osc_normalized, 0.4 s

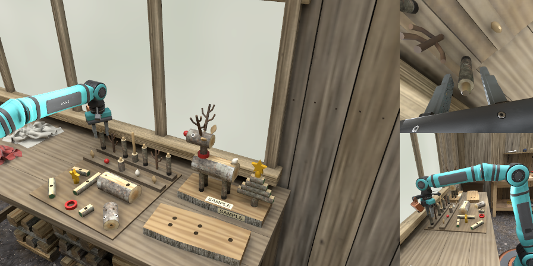R 749 62 109, 0 0 -100, -88 47 0, 43. Base. Camera -161 -1076 930, 73 47 -50, 55 -84 1

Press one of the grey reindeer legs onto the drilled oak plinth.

[0.002, -0.005, -0.002, 0.000, 0.000, 0.000, 1.00, 0.000, 0.000, 0.000]
